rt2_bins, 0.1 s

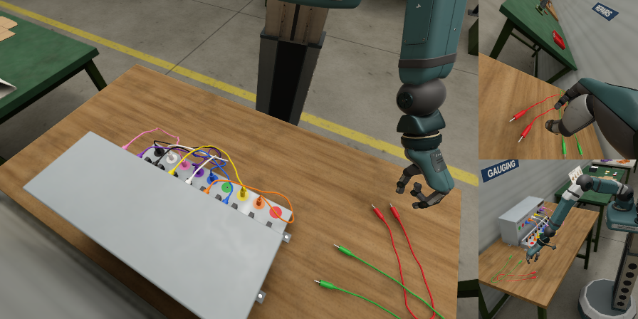R 581 428 944, 15 -2 -99, 68 73 9, 16, tips 15 25 124, 15 69 126, 6 43 74. Camera 929 135 1447, -51 -20 -83, -35 94 -1

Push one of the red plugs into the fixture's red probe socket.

0 126 134 122 122 123 139 214 128 128 128 128 128 128 128 128 128
